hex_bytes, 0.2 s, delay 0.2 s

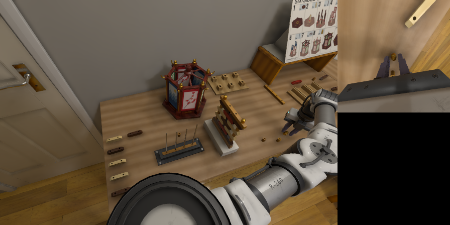R 573 651 393, 0 100 0, 79 0 -61, 24. Base. Head 0 52. Camera 678, 0 79 62, 100 0 0

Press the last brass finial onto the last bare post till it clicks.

8008017F5800800800FF6800800800800800
